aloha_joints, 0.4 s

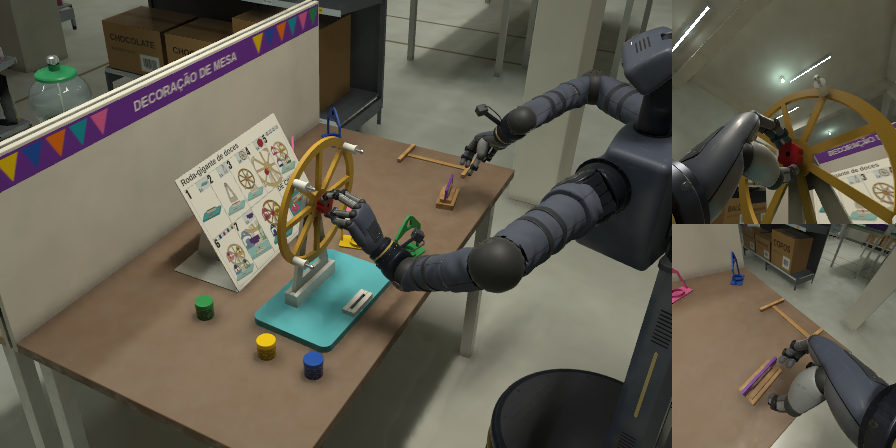R joints 88 30 -92 118 -132 93 -39, 527 -46 117, 24 40 -89, 73 -67 -10, 50, tips 15 14 124, 24 79 126, 6 79 125, -10 40 66, -21 39 60. L joints 48 98 -86 114 -69 -82 160, 477 538 259, 97 24 2, 6 -16 -99, 32, tips 16 -21 125, 24 -68 125, 6 -67 125, -10 -43 56, -22 -42 51. Torso joints 575. Base. Camera -457 1439 1049, 60 -59 -54, -70 -71 0
[0.843, 1.716, -1.494, 1.994, -1.212, -1.440, 2.784, 0.33, 0.016, -0.021, 0.125, 0.024, -0.068, 0.125, 0.006, -0.067, 0.125, -0.010, -0.043, 0.056, -0.022, -0.042, 0.051, 1.537, 0.521, -1.605, 2.061, -2.307, 1.617, -0.678, 0.52, 0.015, 0.014, 0.124, 0.024, 0.079, 0.126, 0.006, 0.079, 0.125, -0.010, 0.040, 0.066, -0.021, 0.039, 0.060, 0.575, 0.000, 0.000, 0.000]

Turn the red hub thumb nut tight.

[0.849, 1.842, -1.468, 1.855, -1.729, -1.135, 2.513, 0.18, 0.018, -0.040, 0.120, 0.022, -0.055, 0.121, 0.006, -0.059, 0.122, -0.011, -0.043, 0.055, -0.021, -0.041, 0.051, 1.533, 0.521, -1.608, 2.059, -2.312, 1.613, -0.677, 0.52, 0.014, 0.014, 0.124, 0.024, 0.080, 0.126, 0.006, 0.079, 0.125, -0.010, 0.040, 0.066, -0.021, 0.039, 0.059, 0.578, 0.000, 0.000, 0.000]
